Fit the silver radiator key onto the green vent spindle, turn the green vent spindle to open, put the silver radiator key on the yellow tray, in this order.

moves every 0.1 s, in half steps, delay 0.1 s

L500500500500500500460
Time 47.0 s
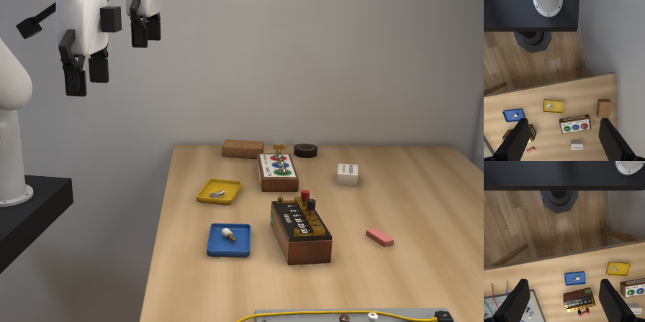C519 R439558500500600500516500599089e359501430 L451553584500600500516500599089e350505553

R499500497 L502500501500510500460
R496500494 L503502504499528502460
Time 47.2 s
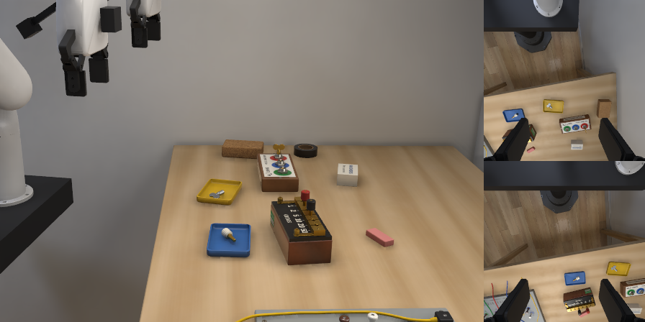C519 R439558500500600500516500599089e359501430 L451553584500600500516500599085e350505553

R493500486 L506504505499552502460
R492500481 L507508508498572504500
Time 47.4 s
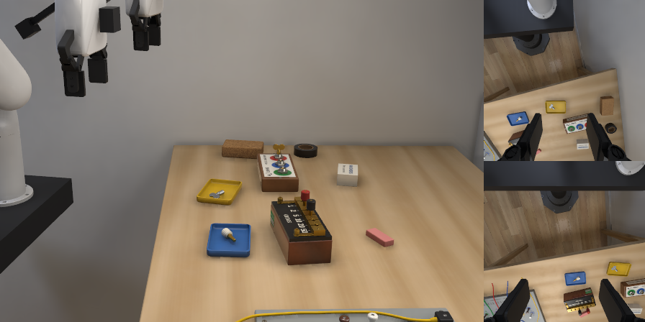C519 R438558500500600500515500599089e359501429 L451553584499600500528500596051e350505554

R490500475 L510508507498584504500
R490500473 L511510510498590504500
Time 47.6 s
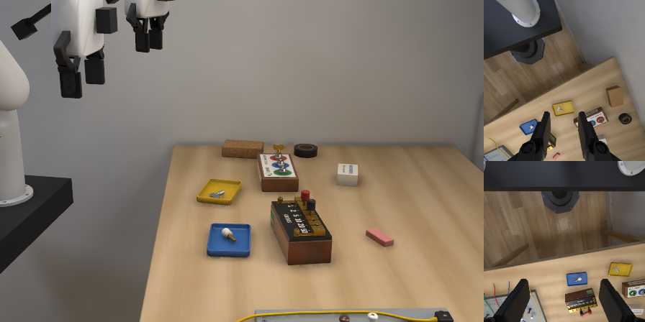C519 R437558497500600500515500599089e357501428 L452554585498600500553501585039e351504557

R489500473 L513510510498592504500
R490500471 L511510510500592504500
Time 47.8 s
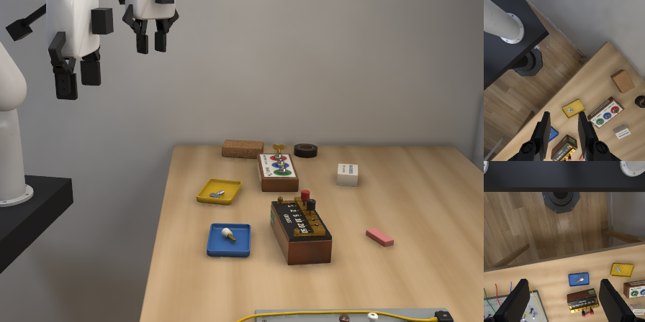C519 R436558495500600500516500599089e355500426 L453555586497600500577503564039e352502561

R489498473 L512510512500592504500
R487502472 L510508511501590503500
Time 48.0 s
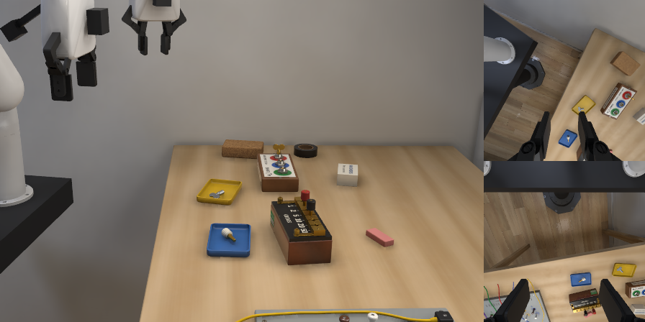C519 R435558492500600500515500599089e353500424 L454556587495600501593504536039e353501564

R489500473 L512510512503590504500
R487500472 L511512510503592504500
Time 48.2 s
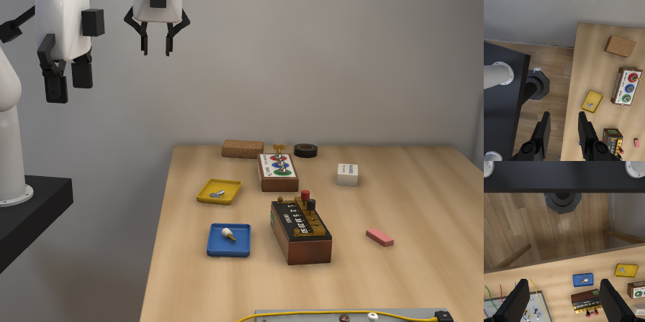C519 R434558489500600500515500599089e351499423 L456557588495600503600505506039e354501567

R490498471 L513510510504592502500
R487500472 L512508512504592502500
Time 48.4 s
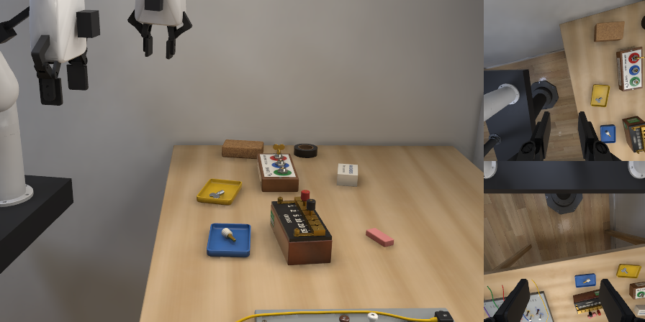C519 R433558486500600500516500599089e349499421 L457558589495600505596506474039e355500569

R489500473 L513510510504590502500
R489502473 L513510510504590500500
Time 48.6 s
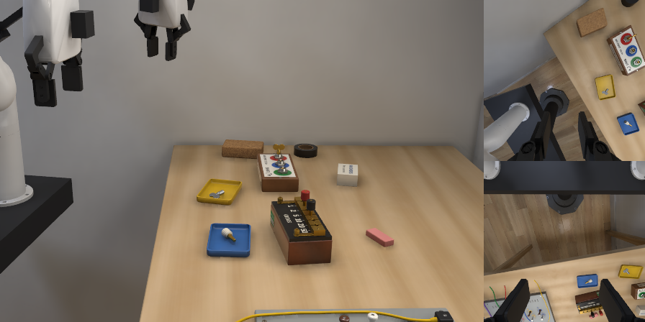C519 R431558483500600500515500599089e346498419 L458559590496600508583508445039e355500570

R488500474 L513510510504592500500
R490500475 L513508510504592500500
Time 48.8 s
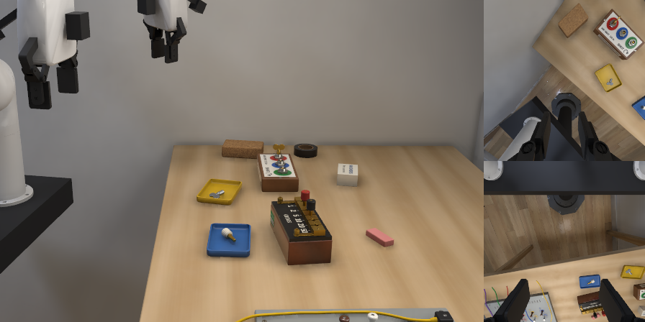C519 R430558481500600500516500599089e344498418 L460560591499599510562509422039e355500572

R492498479 L513508510503584499500
R494498484 L509506509504574497500
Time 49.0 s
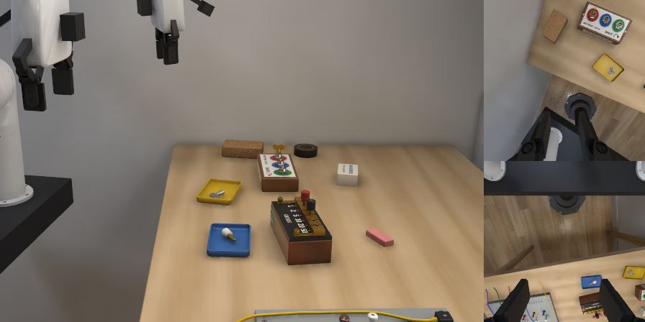C519 R429558478500600500516500599089e342498416 L461561592502599511534510407039e354500573

L506504505504550497500
L502502501501524498500
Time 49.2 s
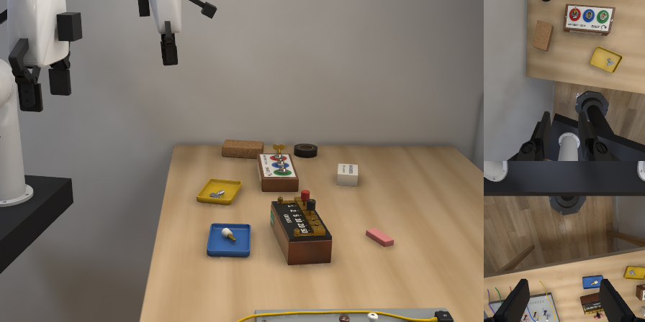C519 R428558477500600500515500599089e341498416 L462561593506599511511511401039e352500574

hold
R500500500
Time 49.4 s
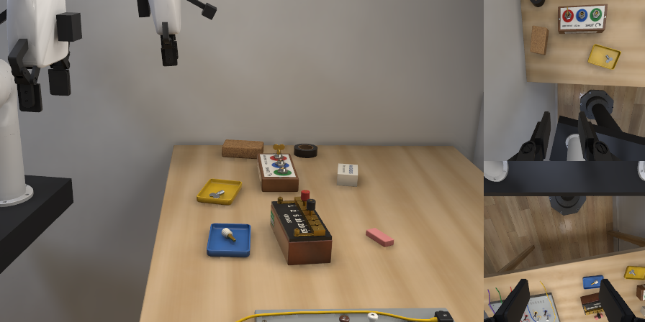C519 R429558477500600500516500599089e341498415 L462562593507599511505511401039e352500574

hold
L502502501
L504504502502504501500
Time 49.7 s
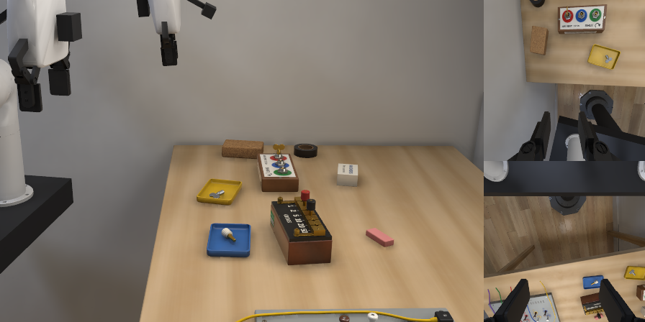C519 R429558477500600500516500599089e341498415 L462561593507599511505511401039e351500574

L512512503504516502500
L524522505508532502500
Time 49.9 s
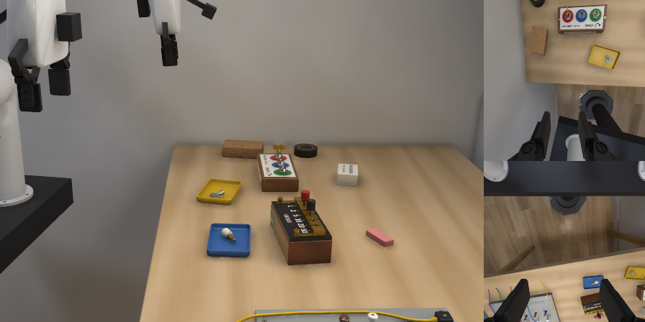C519 R429558477500600500516500599089e341498415 L462562593507599511505511401039e352500574

L537538506514548502500e526494521
L546552502520566505500e534494531
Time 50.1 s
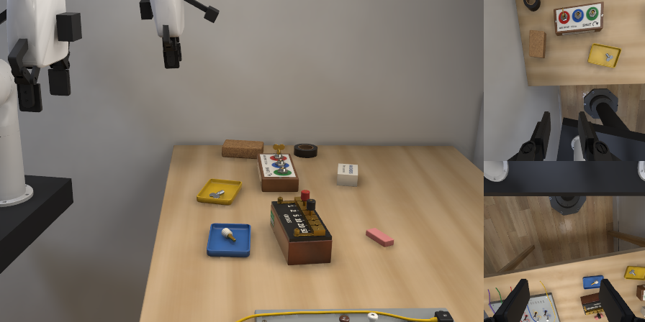C519 R429558477500600500516500599089e341498415 L464564594508599513494513401039e353500575

L554564493523582507500e542494533
L562574481527594508500e552494527
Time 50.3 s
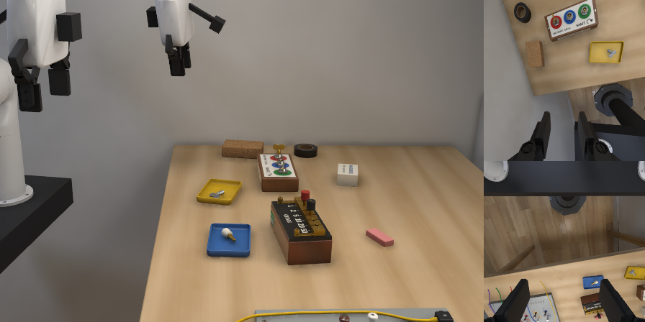C519 R429558477500600500516500599089e341498415 L469568594509598517473519406039e357499578

L566582467532606511500e559496519
L565588451536616513500e565498508
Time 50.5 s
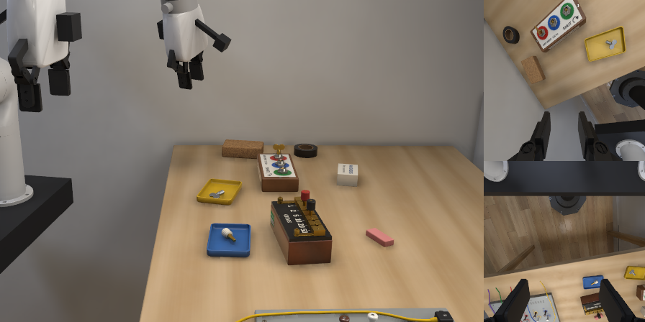C519 R429558477500600500516500599089e341498415 L475575593513597523445526421039e362499581

L559590435537622515500e563500497
L550590422541626517500e561502487
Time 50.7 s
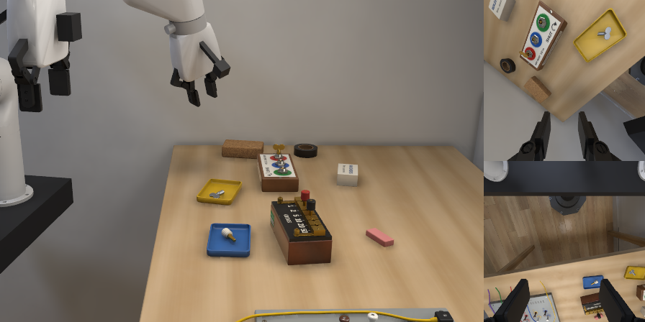C519 R429558477500600500516500599089e341498415 L482584589518594528418530451039e369498582

L537586413541622517500e555504477
L523578409539616516500
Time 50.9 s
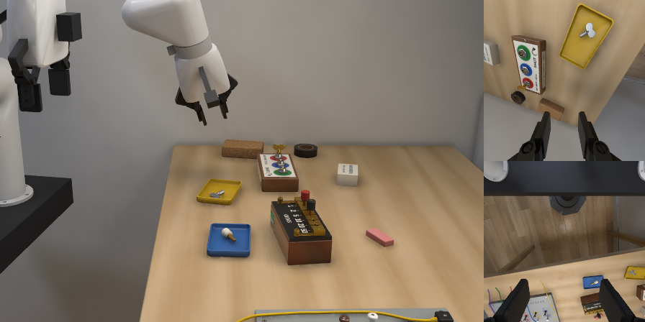C519 R429558477500600500516500599089e341498415 L487593581525592532404528494039e375499581

L513570411535606514500
L502558421530592512500
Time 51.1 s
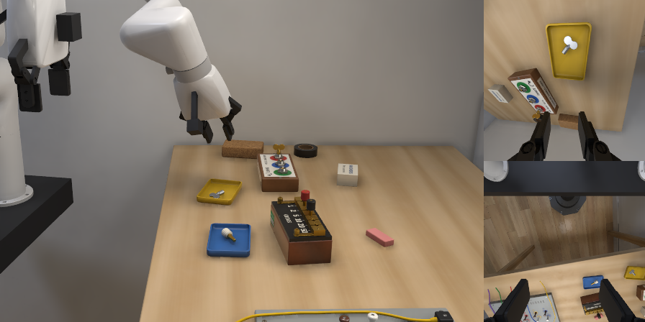C519 R429558477500600500516500599089e341498415 L490601572532589533409519537039e380499577

L496546434526576510500e519506469
L494534453519554507500
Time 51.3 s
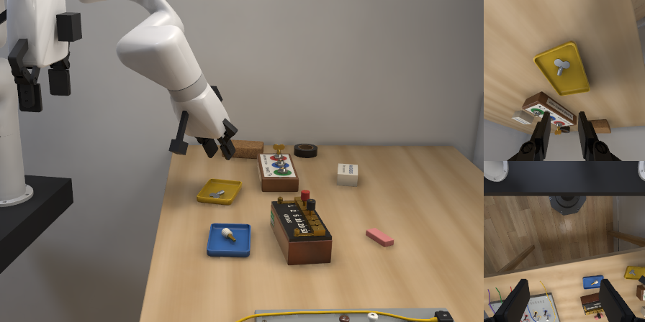C519 R429558477500600500516500599089e341498415 L490607564538587531425510566039e384500574

L497520470512532503500
L499508488504514502500
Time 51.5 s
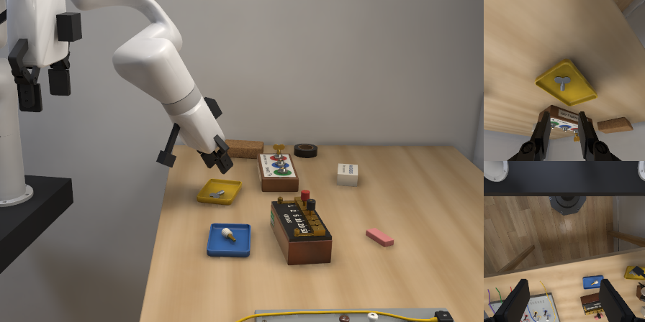C519 R429558477500600500516500599089e341498415 L489611559542586529440502580039e385501571

L498504495
hold
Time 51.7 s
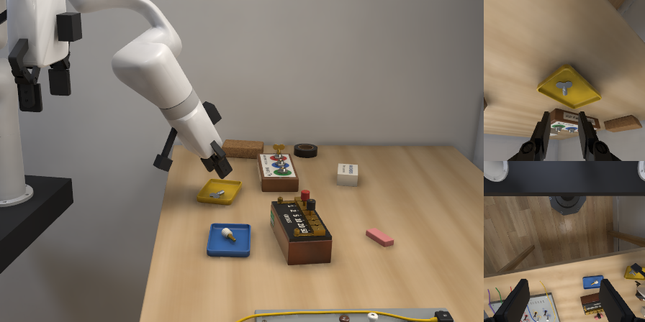C519 R429558477500600500516500599089e341498415 L489612557543586529445500584039e385501570

L499500502500500500500
hold
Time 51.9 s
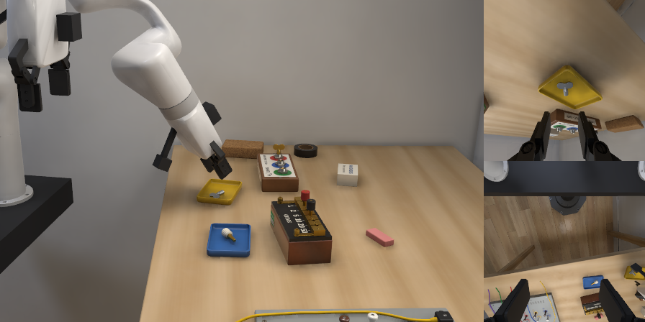C519 R429558477500600500516500599089e341498415 L489612557543586528445500584039e385501571

L500504500500500500497
L498514499500498500500
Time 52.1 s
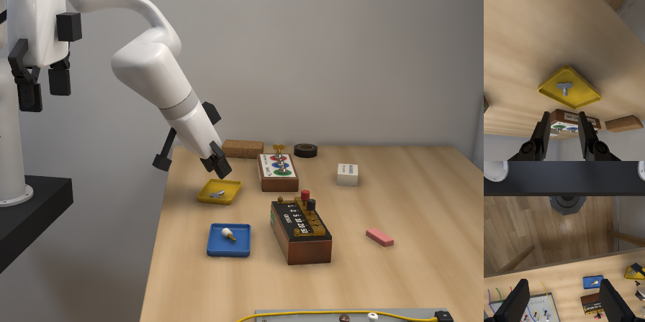C519 R429558477500600500516500599089e341498415 L489612557543586528446500584039e385501571

L498526499500494500500
L496530498500494500500
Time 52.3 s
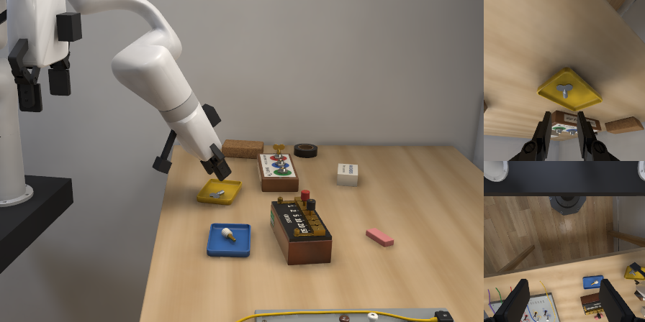C519 R429558477500600500516500599089e341498415 L489614557543586528445500583036e386501570

L498532499500494500500
L498530499500494500500
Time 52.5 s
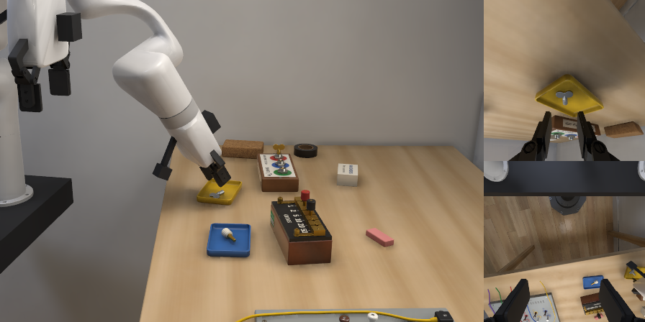C519 R429558477500600500516500599089e341498415 L489617557542586529443500582036e388502568

L498530499500494500500
L498524499500494500500
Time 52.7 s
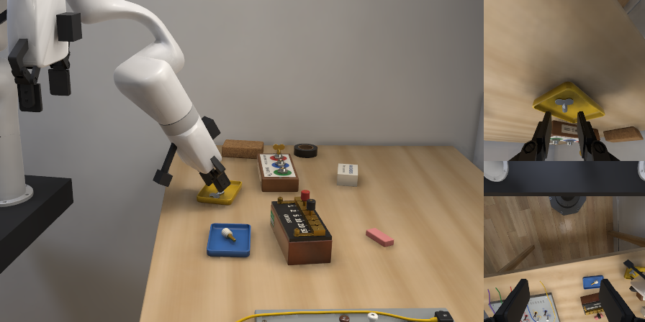C519 R429558477500600500516500599089e341498415 L489620557541586531441500581036e389503566

L498520499
L500514500500498500500
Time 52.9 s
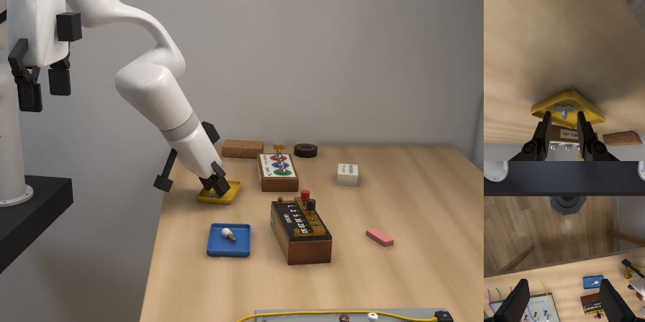C519 R429558477500600500516500599089e341498415 L488623557541586532439500579036e391504564

L500508500500498500500
hold
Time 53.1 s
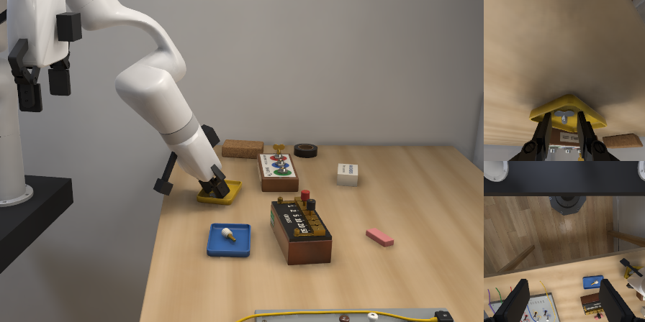C519 R429558477500600500516500599089e341498415 L488624557541586532439500579036e392504562

hold
L500498500
L500496500
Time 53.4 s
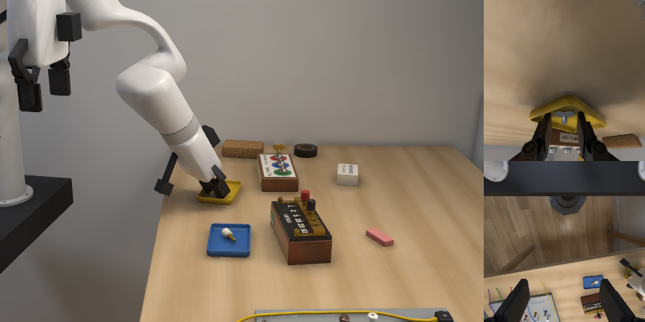C519 R429558477500600500516500599089e341498415 L488624557540586532438500579036e392504562

L502498501
L504500502
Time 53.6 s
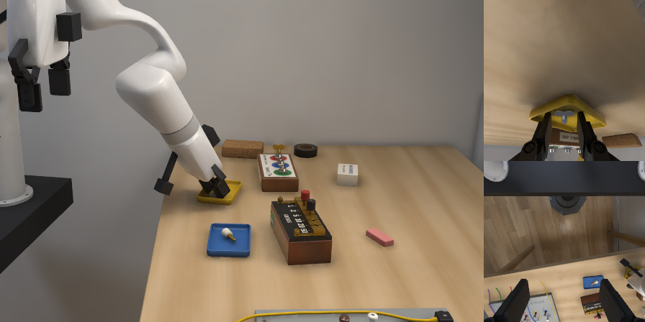C519 R429558477500600500516500599089e341498415 L488623557540586532438500579036e392504562

hold
hold
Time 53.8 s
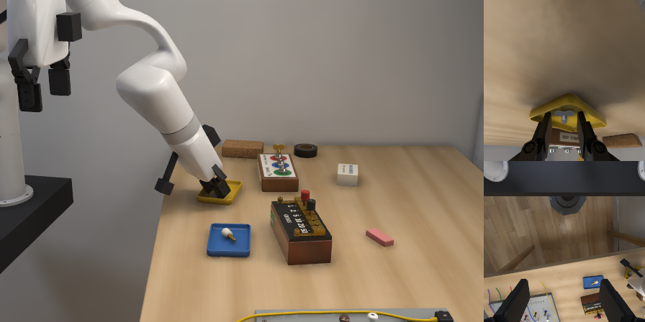C519 R429558477500600500516500599089e341498415 L489624557540586532438500579036e392504562

hold
L500500500500500500487
hold
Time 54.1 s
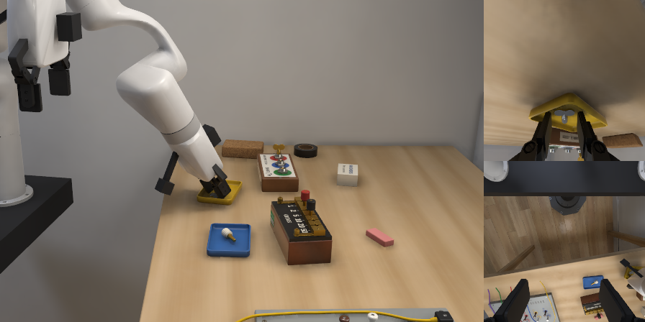C519 R429558477500600500516500599089e341498415 L489624557540586532438500579036e392504562

hold
hold
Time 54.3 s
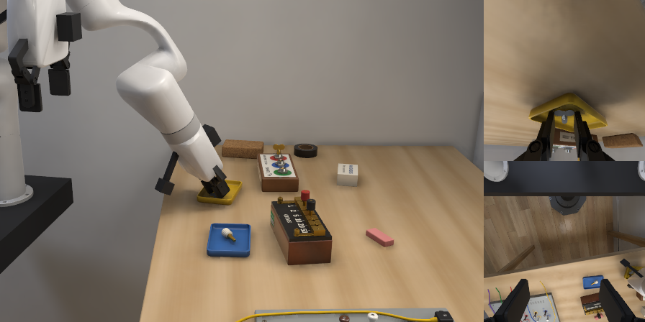C519 R429558477500600500516500599089e341498415 L489624557540586532438500579027e392504562

L500500500500500500493
hold
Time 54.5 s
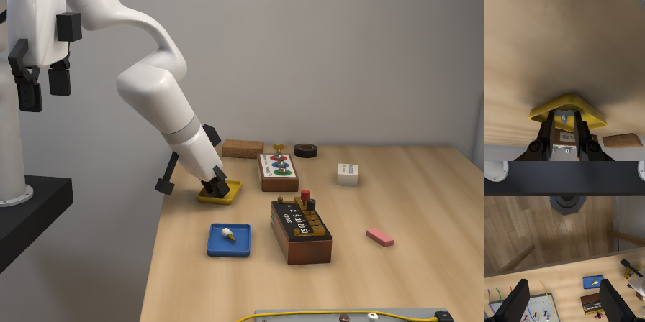C519 R429558477500600500516500599089e341498415 L489624557540586532438500579027e392504562

L500496500
L499486502
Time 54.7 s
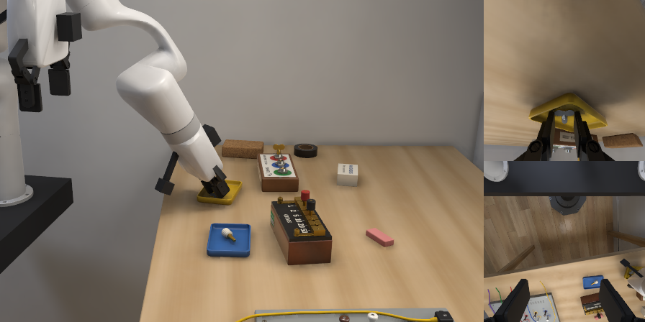C519 R429558477500600500516500599089e341498415 L489624557540586532438500579027e392504562

L500470500
L500456500
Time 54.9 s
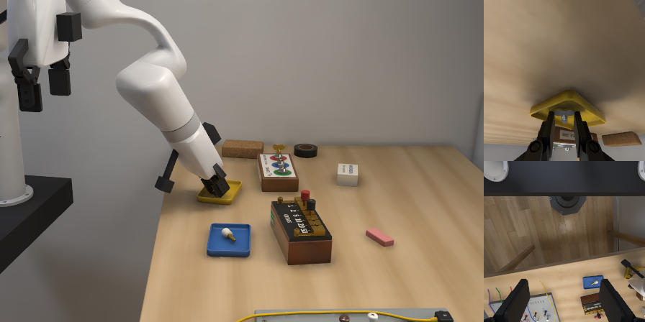C519 R429558477500600500516500599089e341498415 L489622557540586532439500579027e392504563

L500450500
L500452500
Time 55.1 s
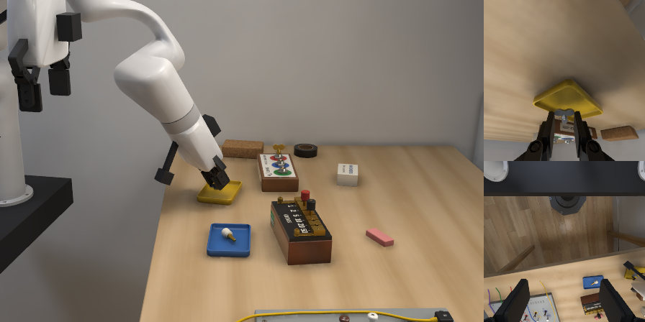C519 R429558477500600500516500599089e341498415 L489617557540586532439500579027e389503566

L500464500
hold
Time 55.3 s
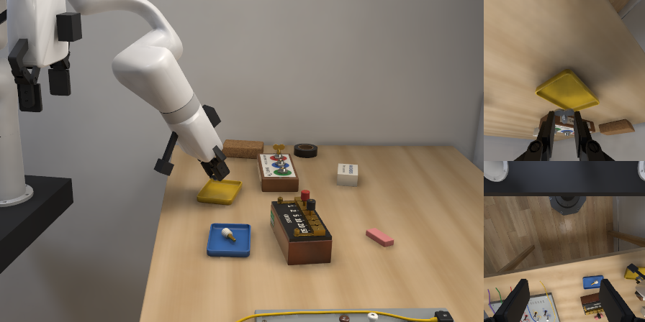C519 R429558477500600500516500599089e341498415 L489613557540586532439500579027e386501569

hold
hold
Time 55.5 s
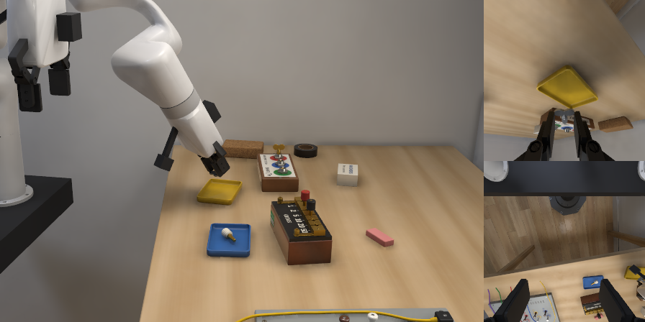C519 R429558477500600500516500599089e341498415 L489611557540586532438500579027e385501570

L508486506496486503500
L520474514491470509500
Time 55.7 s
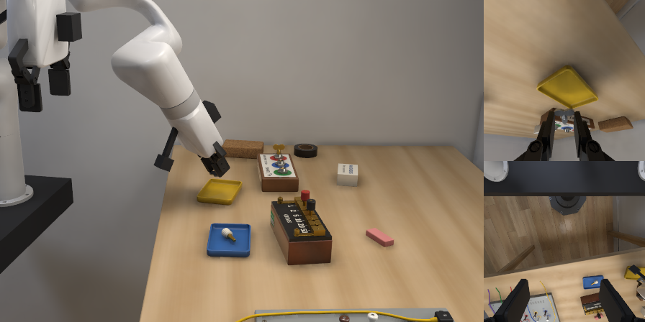C519 R429558477500600500516500599089e341498415 L489611557540586532438500578027e385501570

L539462525485456513500
L548464534482448516500
